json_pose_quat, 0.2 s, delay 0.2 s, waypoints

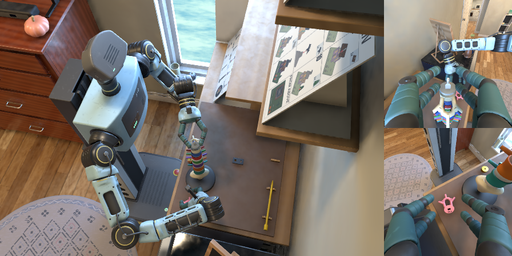R 370 -225 897, -51 30 -81, 50 87 0, 49, tips 19 -33 131, 19 32 131, -19 32 131, -19 -33 131. L 371 -85 1132, 37 -84 -40, -91 -41 0, 26, tips 19 21 131, 19 -21 131, -19 -23 131, -19 22 131. Base. Camera 589 -631 2257, -19 47 -87, 97 24 -8
{"right": {"position": [0.370, -0.225, 0.897], "rotation": [0.299, -0.246, -0.918, -0.082], "gripper": 0.049, "thumb": [0.019, -0.033, 0.131], "index": [0.019, 0.032, 0.131], "middle": [-0.019, 0.032, 0.131], "ring": [-0.019, -0.033, 0.131]}, "left": {"position": [0.371, -0.085, 1.132], "rotation": [0.299, 0.701, -0.456, 0.460], "gripper": 0.026, "thumb": [0.019, 0.021, 0.131], "index": [0.019, -0.021, 0.131], "middle": [-0.019, -0.023, 0.131], "ring": [-0.019, 0.022, 0.131]}, "base": [0.000, 0.000, 0.000]}

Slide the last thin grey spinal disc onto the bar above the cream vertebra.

{"right": {"index": [0.019, 0.033, 0.131], "ring": [-0.019, -0.032, 0.131]}, "left": {"position": [0.371, -0.085, 1.122], "rotation": [0.301, 0.698, -0.459, 0.459], "thumb": [0.019, 0.020, 0.130], "middle": [-0.019, 0.003, 0.121], "ring": [-0.019, -0.004, 0.120]}}
